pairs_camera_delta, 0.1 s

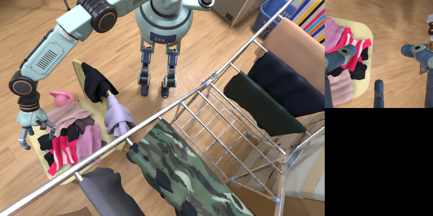R -518 126 721, -19 85 50, -90 6 -43, 80, tips 0 -48 147, 42 24 146, -42 24 146. Camera 1552, 10 -33 -94

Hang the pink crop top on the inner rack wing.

position x=-3 y=+10 z=+23 rotation rx=+0.0 ry=+0.0 rz=-0.1 grip=+1 thumb thumb_x=+0 thumb_y=+0 thumb_z=+0 index index_x=+0 index_y=+0 index_z=+0 middle middle_x=+0 middle_y=+0 middle_z=+0
